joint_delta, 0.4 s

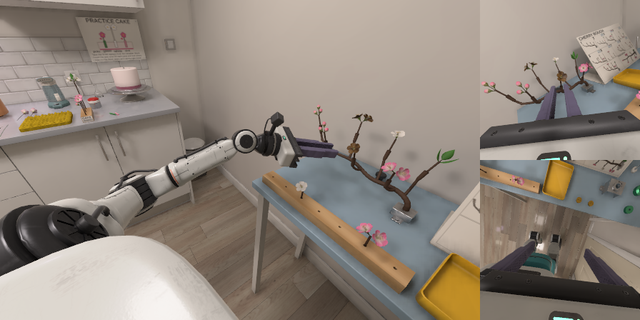R joints 154 37 -105 101 -36 105 -115, 300 -160 347, 0 0 -100, 0 -100 0, 128. L joints 29 54 -18 100 87 -32 -35, 642 264 168, 82 -55 -17, -58 -80 -16, 20. Torso joints 306. Base. Camera 128 68 446, 55 64 -54, 76 -65 0

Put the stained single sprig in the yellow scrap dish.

L516439494445546509386500 B500500500
